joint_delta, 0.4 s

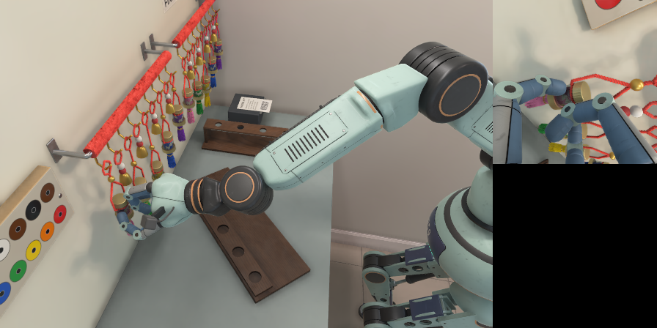R joints -30 39 73 64 -28 -3, 742 322 1053, 95 8 -31, 25 -80 54, 27, tips 0 -20 137, -18 -11 95, -21 12 148. Torso joints 210. Base. Camera 418 679 1564, 16 -70 -69, -97 -23 0

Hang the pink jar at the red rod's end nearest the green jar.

R501517490491494512485t500504498i500500500m506492497
